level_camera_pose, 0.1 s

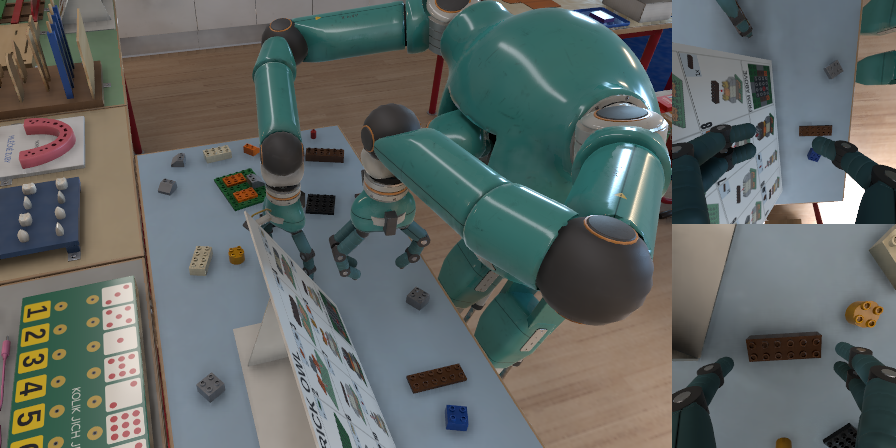R -75 754 778, -1 100 0, -71 -1 71, 111, tips 0 -65 145, 12 64 147, -12 63 147. L 79 602 602, 0 100 0, 98 0 20, 56, tips 0 37 134, 12 -36 136, -12 -36 136. Base. Camera 804, 2 65 76, 100 -3 0
R481689444499600500429499571111t500500500i500500500m500500500 L520651400500600500598500520056t500500500i500500500m500500500 B500500500

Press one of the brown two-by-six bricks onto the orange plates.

R480692443499600500429500570105t500503500i500495500m500495500
